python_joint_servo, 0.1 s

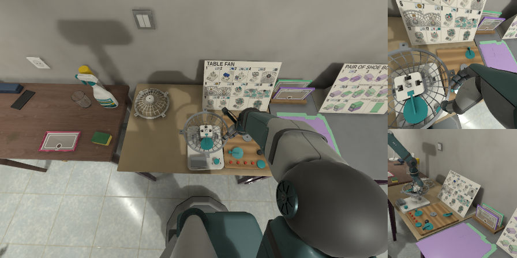R joints -82 37 104 29 48, 96 512 201, -48 -20 -85, 67 54 -51, 42, tips 15 18 124, 21 75 125, 4 75 125. Torso joints 715. Base. Head 90 65. Camera -60 234 884, 0 42 -91, 100 0 0
arm.servo_j([-1.432, 0.645, 1.819, 0.515, 0.839])
arm.gripper.move(0.042)
arm.move_thumb(0.015, 0.018, 0.124)
arm.move_index(0.021, 0.075, 0.125)
arm.move_middle(0.004, 0.075, 0.125)
torso.move(0.715)
base.move(0.000, 0.000, 0.000)
head.move(1.570, 1.134)

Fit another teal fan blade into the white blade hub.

arm.servo_j([-1.380, 0.627, 1.876, 0.364, 0.491])
arm.gripper.move(0.043)
arm.move_index(0.021, 0.076, 0.125)
